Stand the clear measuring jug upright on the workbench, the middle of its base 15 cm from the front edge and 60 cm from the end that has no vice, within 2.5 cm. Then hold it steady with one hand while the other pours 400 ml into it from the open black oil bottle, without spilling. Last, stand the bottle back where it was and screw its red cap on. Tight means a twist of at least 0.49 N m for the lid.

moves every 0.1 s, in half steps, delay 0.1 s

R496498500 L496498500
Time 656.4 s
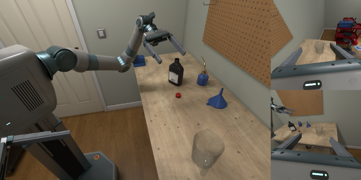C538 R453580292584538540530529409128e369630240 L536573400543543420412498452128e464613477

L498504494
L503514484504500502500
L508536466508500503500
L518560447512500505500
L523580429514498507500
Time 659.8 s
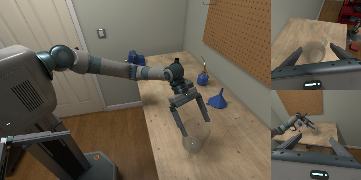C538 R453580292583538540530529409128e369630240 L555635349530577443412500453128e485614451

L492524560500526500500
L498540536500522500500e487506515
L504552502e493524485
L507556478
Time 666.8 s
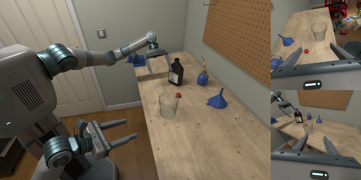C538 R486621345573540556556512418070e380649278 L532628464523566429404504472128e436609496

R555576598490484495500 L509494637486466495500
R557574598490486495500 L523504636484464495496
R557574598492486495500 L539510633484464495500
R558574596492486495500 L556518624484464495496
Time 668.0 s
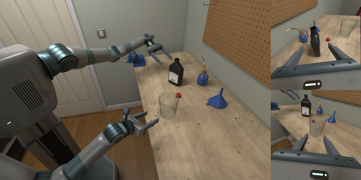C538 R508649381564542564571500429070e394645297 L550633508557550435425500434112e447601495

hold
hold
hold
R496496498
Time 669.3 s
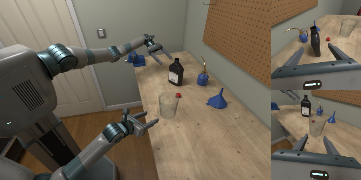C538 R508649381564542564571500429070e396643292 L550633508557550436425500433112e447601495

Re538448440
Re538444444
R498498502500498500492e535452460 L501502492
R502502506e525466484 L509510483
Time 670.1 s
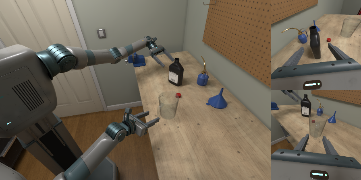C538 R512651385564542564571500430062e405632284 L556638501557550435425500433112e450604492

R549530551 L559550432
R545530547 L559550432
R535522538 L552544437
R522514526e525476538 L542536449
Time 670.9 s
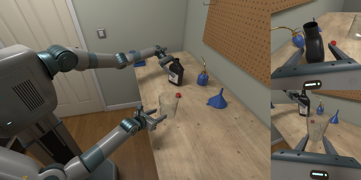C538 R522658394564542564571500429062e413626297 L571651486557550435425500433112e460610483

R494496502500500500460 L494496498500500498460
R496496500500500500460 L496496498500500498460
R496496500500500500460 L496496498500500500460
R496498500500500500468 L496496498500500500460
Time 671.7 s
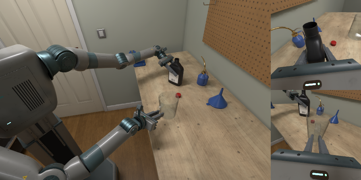C538 R522658395564542564571500429021e413626297 L571651486558550435425500434056e460610483

hold
hold
hold
hold
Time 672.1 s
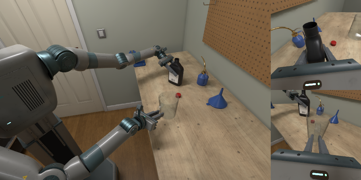C538 R522658395564542564571500429021e413626297 L571651486558550435425500434056e460610483

hold
L494496500
hold
hold
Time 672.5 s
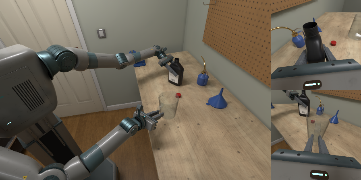C538 R522658395564542564571500429021e413626297 L571651486558550435425500434056e460610483

L494482496
L495466490502500498500
L496444466507504488500
L494428435513508479500
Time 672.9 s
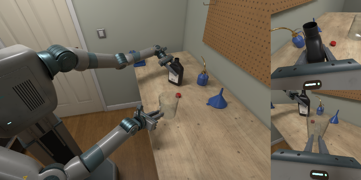C538 R522658395564542564571500429021e413626297 L571648484558551436425502434056e457611484

L490434407518512471500e449562490
L487450389520514467500e451572477
L490466381523514463500e458572469
L490472379523514461500
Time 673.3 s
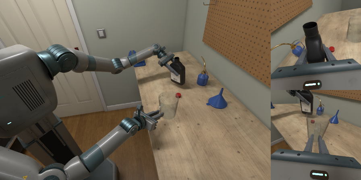C538 R522658395564542564571500429021e413627297 L569640468562547438423523440056e448623482

L490474379523516461500
L488474379523516463500
L490474379525516464500
L490474377525514464500
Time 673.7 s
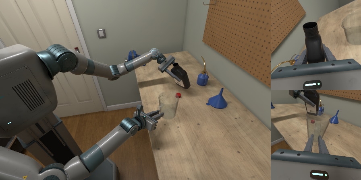C538 R522658395564542564571500430021e413626297 L568637447567542439426547451056e442632477

L490474377525514462500
L490474377525516462500e495542460
L488476379525516462500
L490476385525514464500
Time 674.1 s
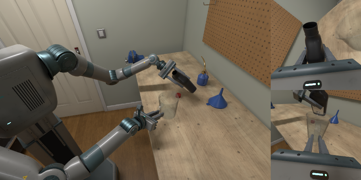C538 R522658395564542564571500429021e413627297 L567634427570536438435568466056e439639471

L492476411523510463500
L496478442521508463500
L498482474516504469500
L499488490512502477500
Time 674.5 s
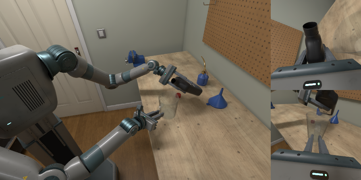C538 R522658395564542565571500430021e413627297 L567631414574528439449583478056e438643466

L498490498507500486500
L498492500
hold
hold
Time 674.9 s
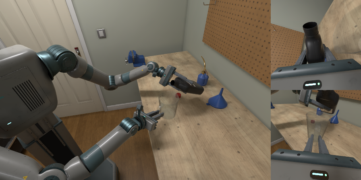C538 R522658395564542564571500430021e413627297 L567631414575526439454586480056e437644466

hold
L496494500502500496500
hold
L496492500502500494500
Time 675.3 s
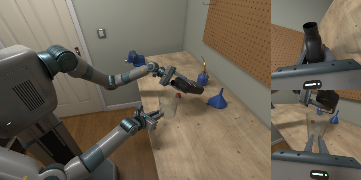C538 R522658395564542564571500430021e413627297 L567631414575526439454587480056e437644465

L498490502505500492500
L502486502507500484500
L506484504512500475500
L506486504514500467500
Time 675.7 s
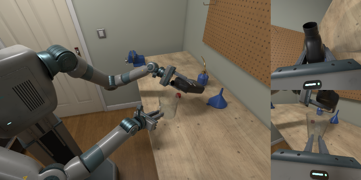C538 R522658395564542564571500430021e413627297 L568630415577523440460590483056e437645465

L506492504516500465500
L504498504516500467500
L504504502514500471500e492520471
L502508502512500475500
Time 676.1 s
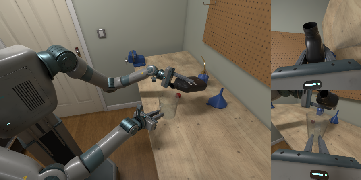C538 R522658395564542564571500430021e413627297 L570630415580513441478597491056e434648462

L500506500509500479500
L498504502509498483500
L498500502509500485500
L496496500507500486500
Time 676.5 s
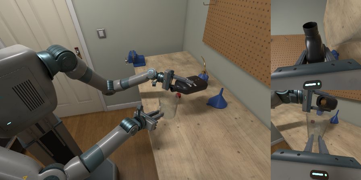C538 R522658395564542564571500430021e413626297 L570632416581507442488599496056e433650458

L498494500505500488500
L496494500505500492500
L496492500
L496492500502500496500
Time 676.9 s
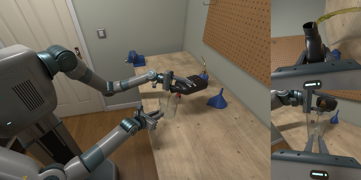C538 R522658395564542564571500430021e413626297 L570632416581505442493600498056e433651457

hold
L496492498500500496500
L496492498
L496492498502500496500
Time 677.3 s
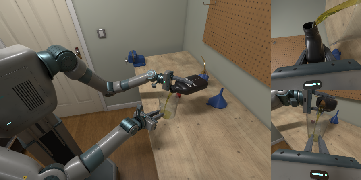C538 R522658395564542564571500430021e413626297 L570632416581504442494600498056e433651456

hold
hold
hold
L496492500
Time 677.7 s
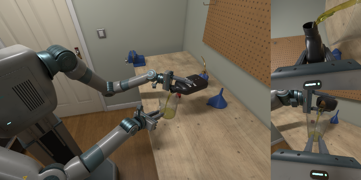C538 R522658395564542564571500430021e413626297 L570632416581504442495600499056e433651456

L496492500502500496500
hold
hold
hold
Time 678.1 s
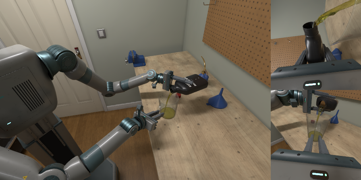C538 R522658395564542564571500430021e413626297 L570632416581503442496600499056e433651456

hold
hold
hold
hold
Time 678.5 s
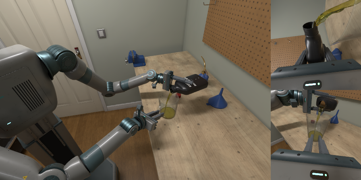C538 R522658395564542564571500430021e413626297 L570632416582503442496600499056e433651456

L496492500500500496500
L496490500502500494500
L496490500502500494500
hold
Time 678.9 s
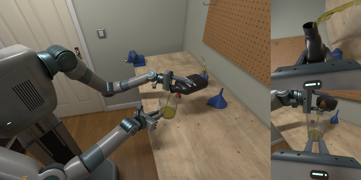C538 R522658395564542564571500430021e413626297 L570631416582502442498600500056e433652456

L496494498502500496500
hold
L496494498
L496492500
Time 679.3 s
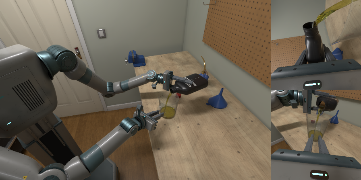C538 R522658395564542564571500430021e413626297 L570631416582502442499600501056e433652455

L496492500500500498500
L496492500500500496500
hold
hold
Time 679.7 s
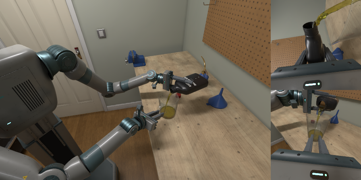C538 R522658395564542564571500430021e413626297 L570631416582501442500600500056e432652455

L496494500502500498500
hold
L496492500502500496500
hold
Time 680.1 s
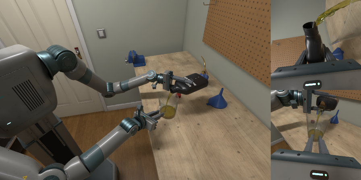C538 R522658395564542564571500430021e413626297 L570631416582501442500600501056e432652455

hold
hold
L496494498502500498500
hold
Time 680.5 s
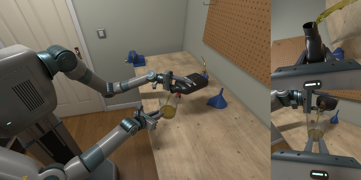C538 R522658395564542564571500430021e413626297 L570631416582500442501600501056e432652455

hold
L496492500
L498492500500500496500
hold
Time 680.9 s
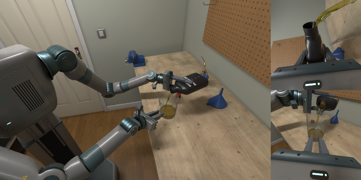C538 R522658395564542564571500430021e413626297 L570630416582500442502600502056e433652455

hold
L496494500502500498500
hold
L496492500
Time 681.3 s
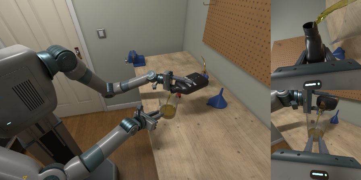C538 R522658395564542564571500430021e413626297 L570630416582499442503600503056e433652454

L496492498500500498500
hold
hold
hold
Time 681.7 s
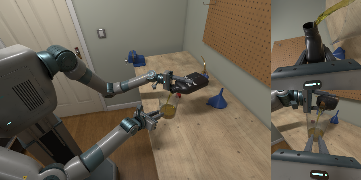C538 R522658395564542564571500430021e413626297 L570630415582499442503600503056e433653454

hold
L496496500
hold
hold
